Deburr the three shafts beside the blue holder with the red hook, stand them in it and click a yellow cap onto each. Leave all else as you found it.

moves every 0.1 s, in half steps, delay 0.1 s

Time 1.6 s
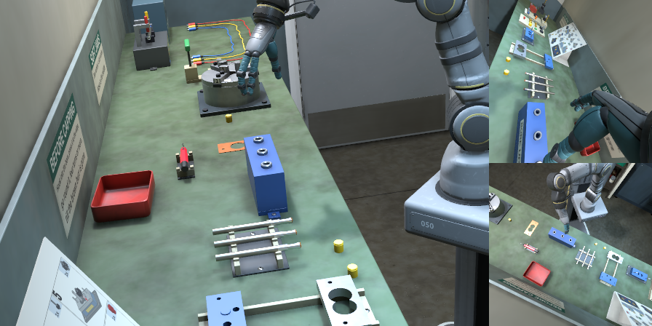C525 R498608577500600500436500423081t513490603i518589604m503590605e586573575

hold
B501501497
B502504489
R498500498 B504508477
B506512464
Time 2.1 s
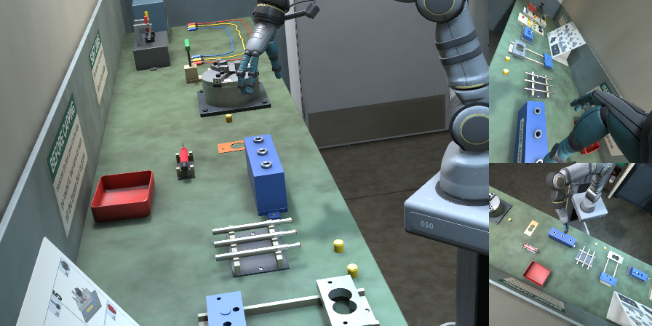C525 R498608579500600500435500424081t513490603i518589604m503590605e586573575

B509515452
B511518442
B513521434
B514523427
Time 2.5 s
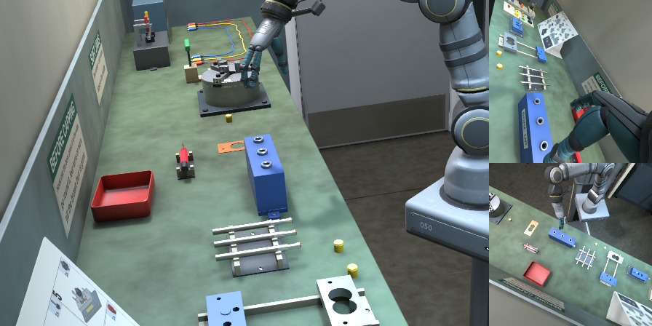C525 R501608588500600500425500434081t513490603i518589604m503590605e587573572

B516524421
B517525417
B517526415
B516527415
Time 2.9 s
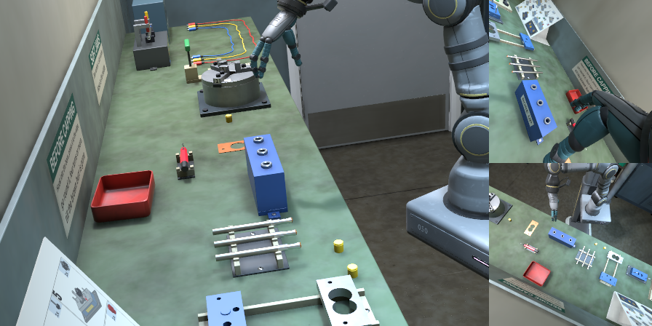C525 R508608600500600500412500452081t513490603i518589604m503590605e588573567

B516526418
B516525422
R498500500 B515523427
B513520434
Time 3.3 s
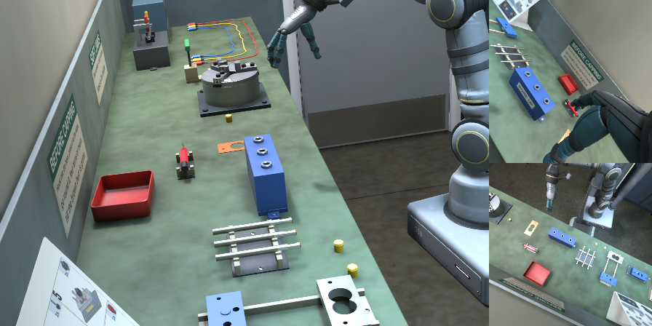C525 R518608611500600500404500473081t513490603i518589604m503590605e589573560

B510517443
B508514454
B506511465
B504508477
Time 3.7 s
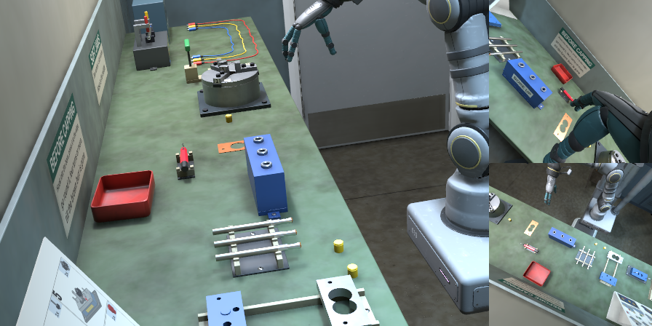C525 R526608618500600500401500488081t513490603i518589604m503590605e588573556

B502504489
hold
hold
hold
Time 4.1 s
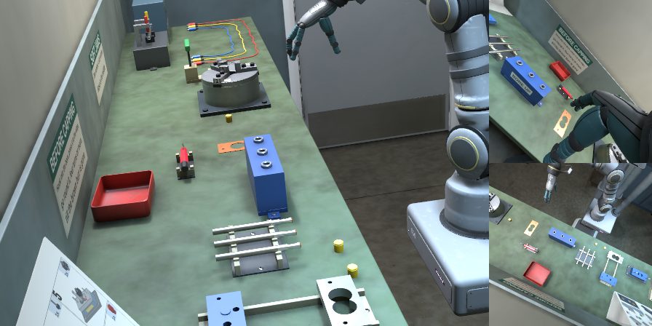C525 R528608619500600500400500491081t513490603i518589604m503590605e588573555

R494504496500498498500
R478512485498490496500
R457528467498478490500
R432544444496464486500
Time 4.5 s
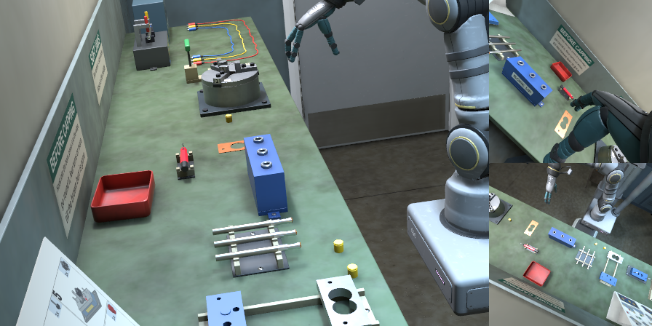C525 R526609618501600500401501489081t513490603i518589604m503590605e587573555

R411562417497450482500e467512523
R397572391495438480500e461516529
R392578365495426478500e455520533
R393576341493418480500e449524532
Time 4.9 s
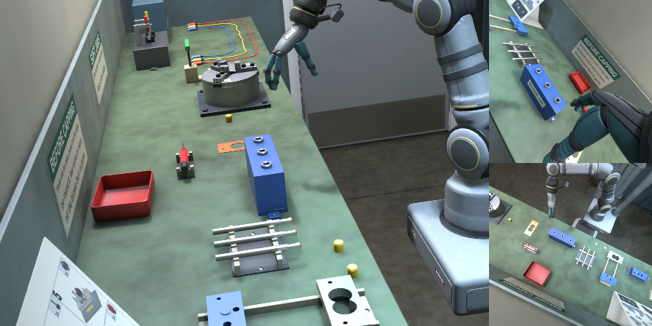C525 R512619604512599499409511461081t513490603i518589604m503590605e582575558

R402570323493412484500e445528530
R416558311490408490500e445532528
R432540306490408498500e445534526
R450522308488410504500e449534524
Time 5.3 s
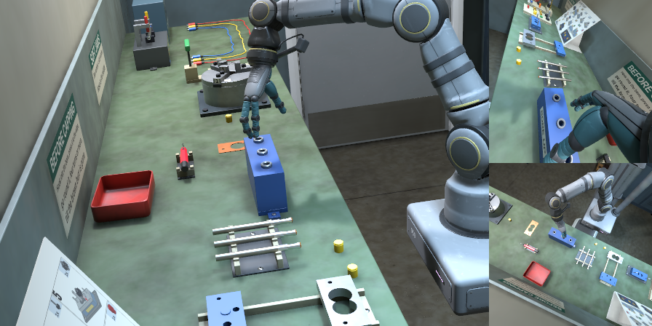C525 R497630575521598504441516421081t513490603i518589604m503590605e573579564

R466504317488416510500e455534521
R479490335486424514500e459532519
R490478358485434518500e466530515
R498472384485444518500e472526513
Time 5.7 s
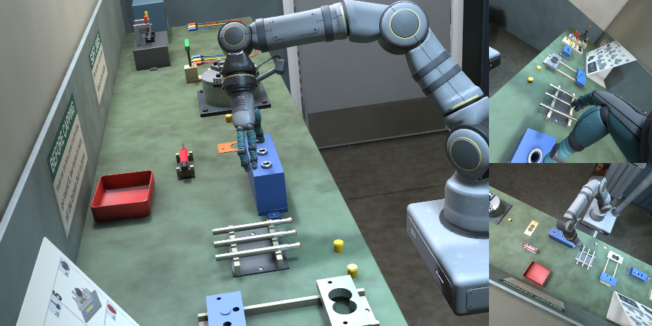C525 R491631545513599506483508402081t513490603i518589604m503590605e565585567

R503470408488456516500e478522511
R502476434490468514500e484516507
R503482460492482508500e490510506
R501490482496490504500
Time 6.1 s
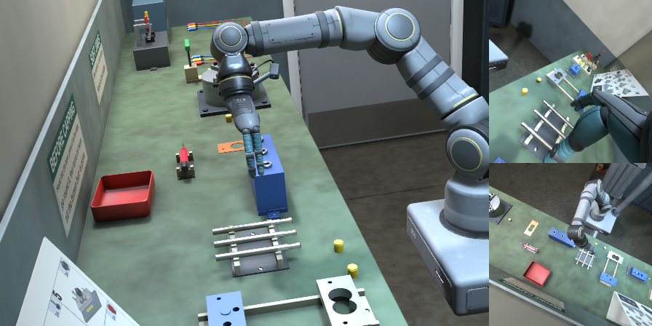C525 R491627530504600502508501400081t513490603i518589604m503590605e561589569

R500496494
hold
hold
hold
R496524502t500505501i500495501m500494500
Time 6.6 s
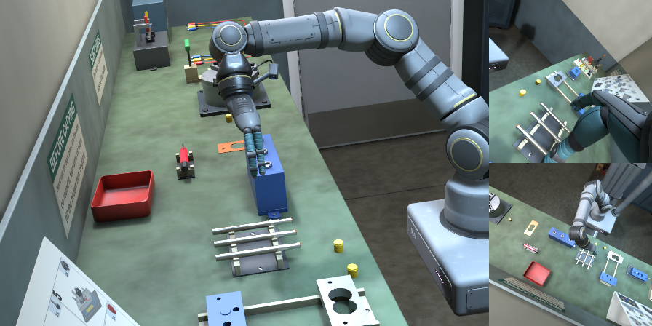C525 R491626528503600500511500401081t513490603i518589604m503590605e560589569

R490552500500502500500t500511501i500489501m500489500
R484584499t500511501i500487501m500488500
R480602499t500512500i500489500m500488500
R480604501t500511500i500489500m500488500
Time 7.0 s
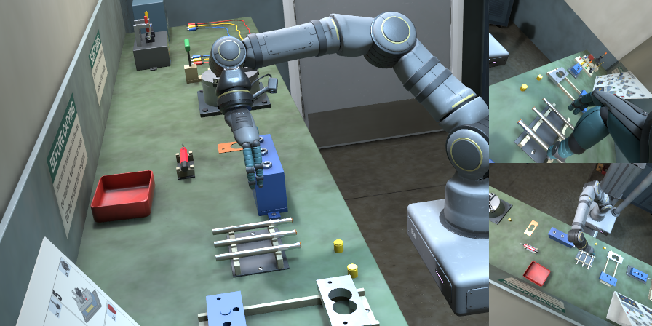C525 R490635528503600500510500401064t513501605i518576606m503578605e559591570

R482596499t500511500i500490500m500488500
R486578500
R488560500t501511499i500494499m500497499
R492536500t500500499i500498500m500498500
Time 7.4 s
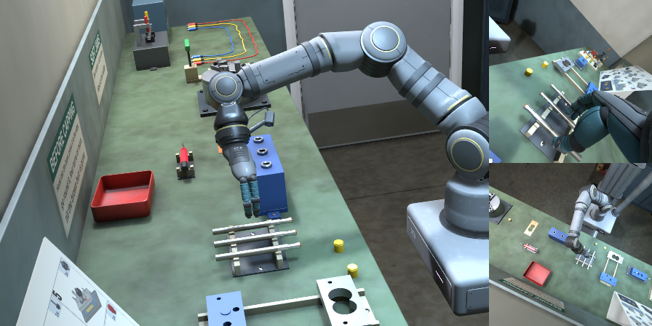C525 R487651528503600500510500401040t513512605i518565606m503565605e556596572

Rt500503500i500497500m500497500
Rt500513498i500491498m500495499
R500500500t500501500i500498500m500498500
Rt500506499i500496499m500497499
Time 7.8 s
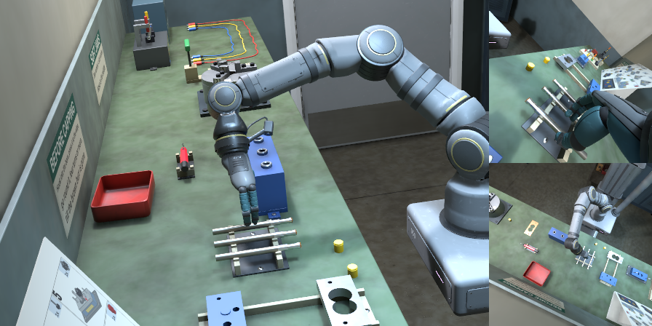C525 R486654528503600500510500401026t513521604i518558604m504561605e554597573

Rt500495501i500503501m500501501
R500506500t500502501i500497501m500496501
R500520500498502502500t500502501
R498530500t500504500i500495500m500495500
R498534502t500505500i500493500m500494500
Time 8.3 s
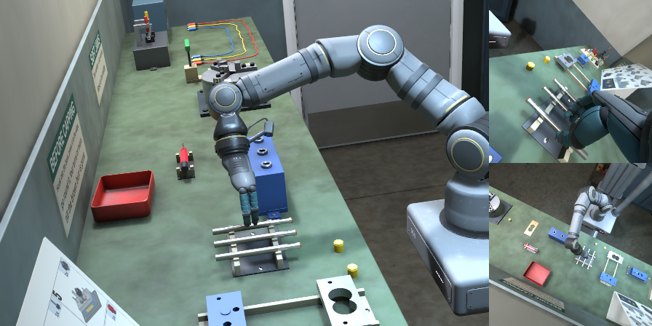C525 R486655528502600500510500400024t513521605i518557606m504558606e554597573

R498526502500500500500t500504500i500494500m500494500
Rt500504500i500494500m500494500
Rt500504500i500493500m500494500
Rt500505500i500493500m500494500
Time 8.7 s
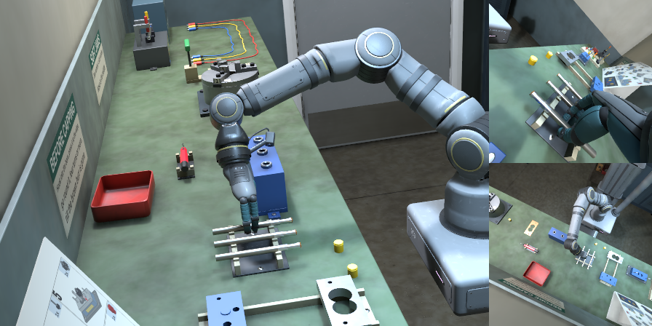C525 R486660528502600500509499400012t513526605i518550606m504551606e554599574

Rt499500500i500499499m500494500
Rt500504499i500495498m500499499
Rt500508497i499493497m500498498
Rt501513496i499491497m500497498
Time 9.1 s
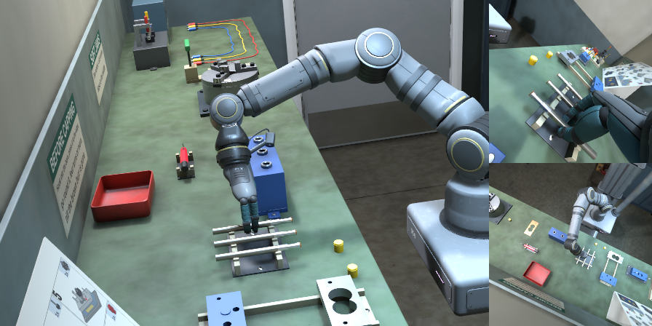C525 R486660528502600500509500400009t513526605i518547606m503547606e554599574

Ri499491497m500496498
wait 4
R498498502
hold
hold
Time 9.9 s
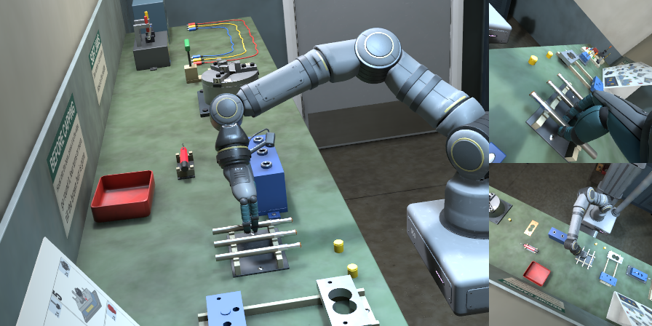C525 R486660528502600500509500400007t513527605i518547606m503548605e554599574

hold
R502472506496504496500
R502446510490512492500
R503424522476526485500
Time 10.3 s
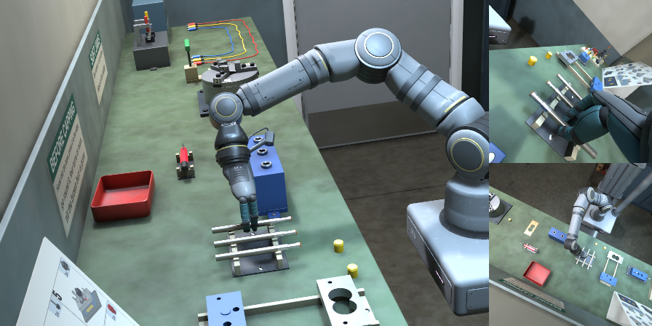C525 R486658528503600499508499400007t513528605i518547606m503548605e554599574

R505420532463540477500
R509422542451552470500
R510424548445558466500e552510556
R510428550441562464500
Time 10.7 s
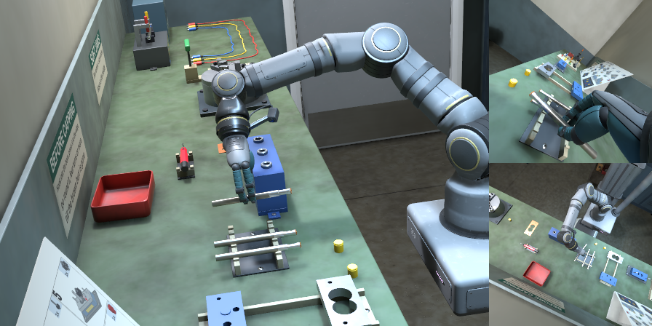C525 R487645533513596476484479404007t513527605i518547606m503548605e558598578

R512430550441562464500
R512436550441564464500
R514442550441562464500
R514448548441564464500
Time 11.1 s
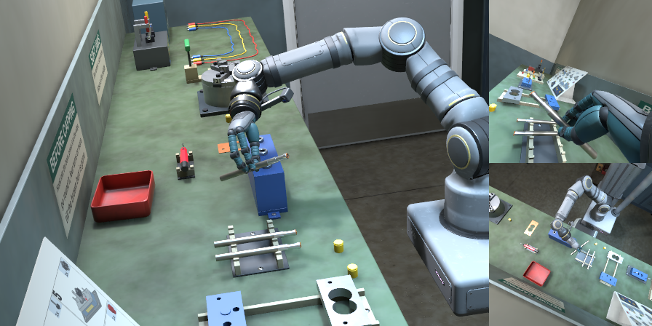C525 R489633540516579441446457428007t513527605i518547606m503548605e569599587

R514454548441562464500
R517462547441564464500
R517468547441562464500
R519476545441562464500
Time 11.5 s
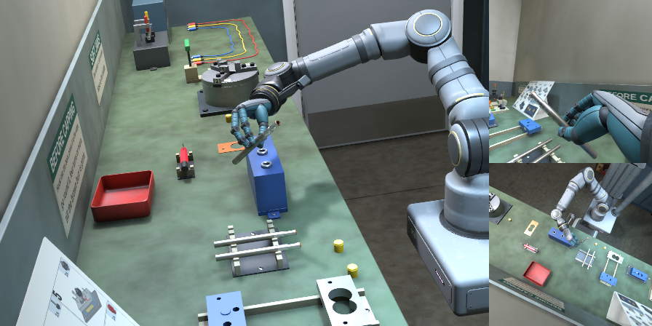C525 R491625547503552415417454469007t513527605i518547606m503548605e584598592

R519480543441562464500
R519484543441564464500
R519486541441562464500
R519488537445558466500
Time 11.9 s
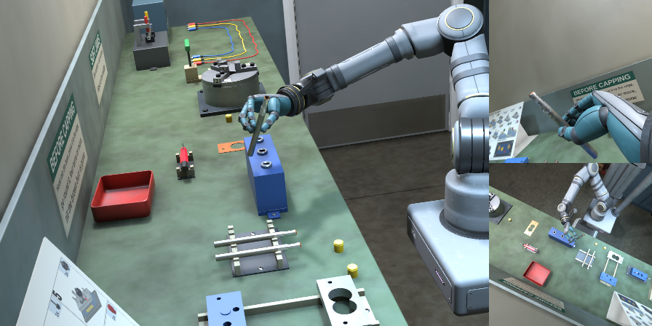C525 R493620554478523405406470515007t513527605i518547606m503548605e600597593

R517492533451552470500
R513504524461542477500
R509514518471532481500
R504514510482518489500
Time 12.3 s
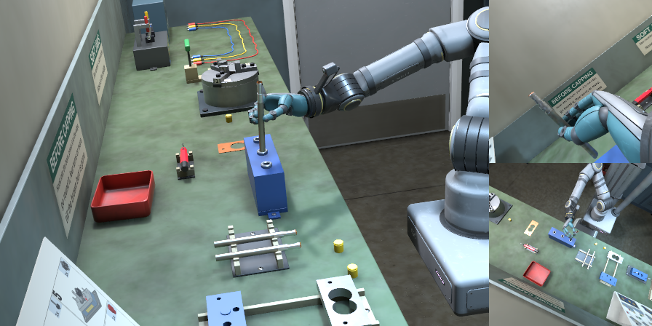C525 R496619560453503412412494547007t513528605i518547606m503548605e615599591

hold
hold
R498500500
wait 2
R500508502494500502500
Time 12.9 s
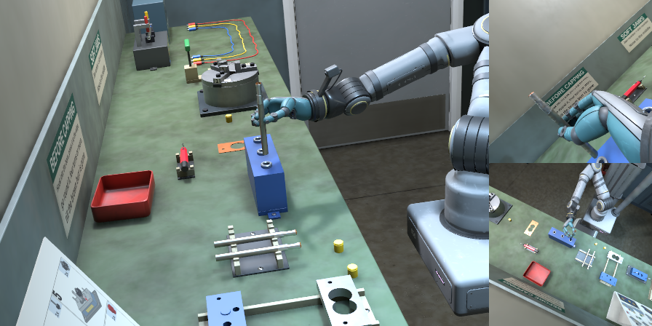C525 R496620561448500415415500552007t512528605i518547606m503548605e618603592

R500516502488502504500
R500520502486502504500
R498522500
R498520498
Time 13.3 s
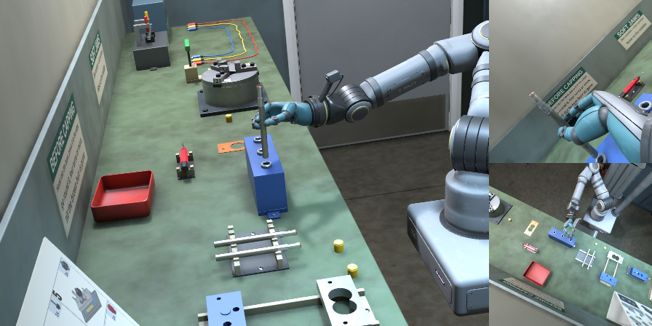C525 R496622561447494415415501553007t512528605i518547606m503548605e618607595

R498520500498500500500
R500518500
R500516500
hold
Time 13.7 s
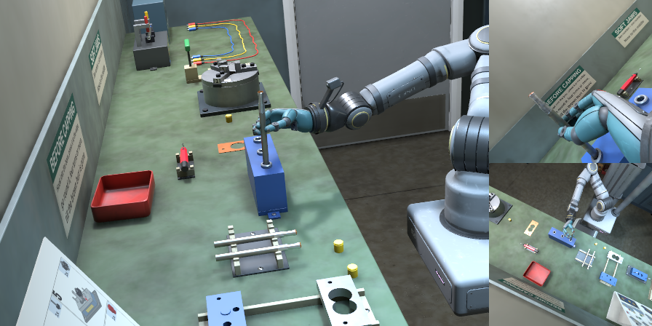C525 R496626561447493415415502553007t512528605i518547606m503548605e618610597

hold
R498502500
hold
R498500500
hold
R498506500
R498520500500498500500
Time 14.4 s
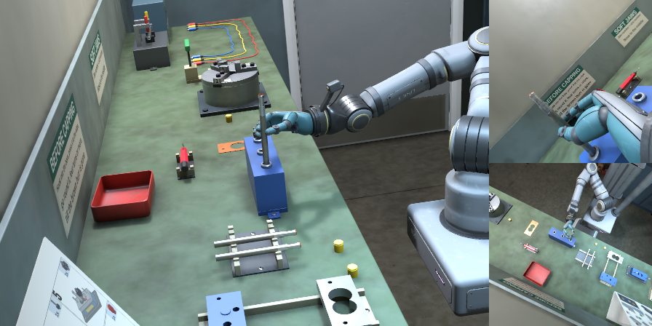C525 R496627561447493415415502553007t512528605i518547606m503548605e617611597

R498536500
R498548500
R498550500
R498548500
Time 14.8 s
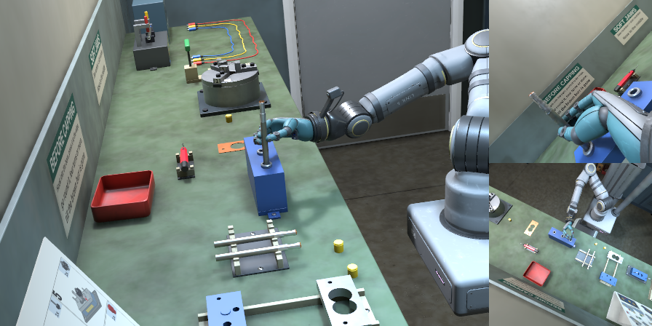C525 R496631561448493415415502552007t513528605i518547606m503548605e616613599

R498538500
hold
hold
hold
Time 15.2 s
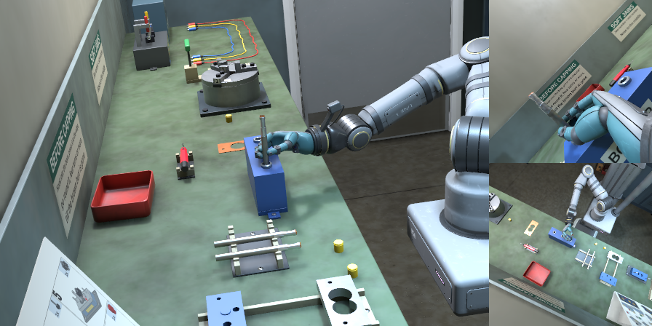C525 R496638561448493415415502552007t513527605i518547606m503548605e615617600

Rt502512496
hold
Rt502509498i500493498m500497499
Rt500503499i500498499m500499499
Rt500499500i500501500m500501500
Rt500499500m500501500
Rt500498500i500502500m500502500
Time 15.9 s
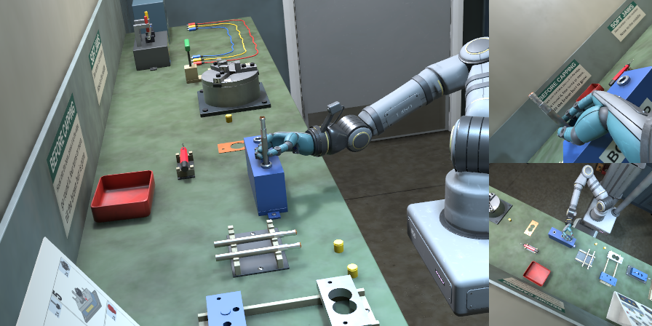C525 R496638561448493415415502552009t513526605i518548606m503549606e615617600

Rt500498500i500502500m500503500
Rt500495500i499507500m500506500
Rt500490500i500513499m500511500
Rt500492500
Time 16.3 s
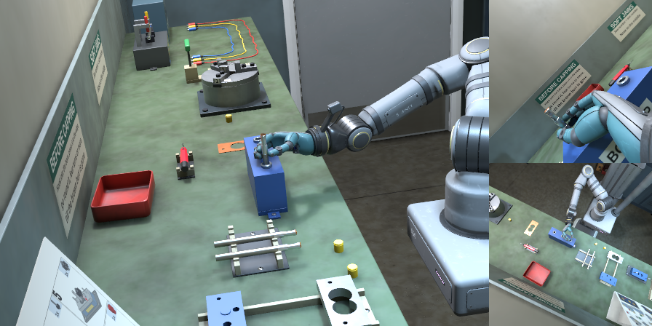C525 R496638561448493415415502552016t513524605i518551606m503552606e615617600

Rt500496500
Ri500502500
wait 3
R500496502502500502500
R508486514506496504500
